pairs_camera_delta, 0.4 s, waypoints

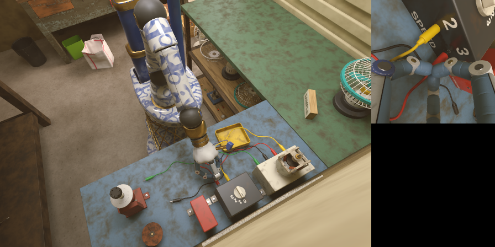R 106 198 722, 35 88 32, -63 48 -62, 1, tips 0 -9 133, 5 3 131, -8 5 133. Base. Camera 775, -7 -50 -86

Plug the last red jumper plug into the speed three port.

position x=+9 y=+15 z=-10 rotation rx=-0.2 ry=+0.0 rz=+0.0 grip=-1 thumb thumb_x=+0 thumb_y=+7 thumb_z=-5 index index_x=-5 index_y=-3 index_z=-3 middle middle_x=+8 middle_y=-5 middle_z=-7 | base forward=+0 left=+0 turn_left=+0.0
